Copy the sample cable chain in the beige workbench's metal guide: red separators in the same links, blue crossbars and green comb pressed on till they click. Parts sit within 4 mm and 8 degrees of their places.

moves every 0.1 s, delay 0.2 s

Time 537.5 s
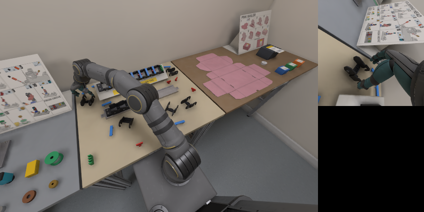C552 R393616362500598520400501497070t512498605i518580605m503580605e486571316 E473552

hold
R501508501
R501517501
R501522501
R501521501t500502500i500497500m500497500
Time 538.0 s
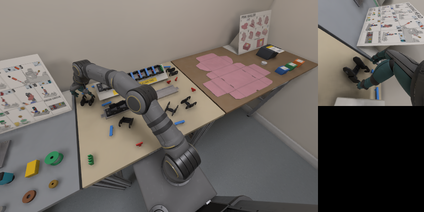C552 R392618363500598521400500496070t512498605i518580605m503580605e485573316 E473552

R500516501t500504500i500495500m500495500
R500511501i500495500m500495500
R501506500t500504500i500495500m500495500
R501502500t500504500i500495500m500495500
Rt500504500i500495500m500495500
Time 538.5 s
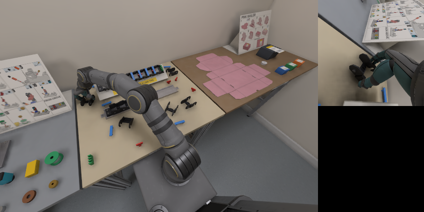C552 R392626363500598521400500496062t513501605i518576605m503576605e485574317 E473552

Rt500504500i500495500m500495500
Rt500504500i500495500m500495500
Rt500501500i500499500m500499500
Rt500508500i500496500m500499500
Rt501514499i500493499m500497499
Rt501516499i500491499m500496499
Rt501516499i500489499m500494499
R501494501m500493499
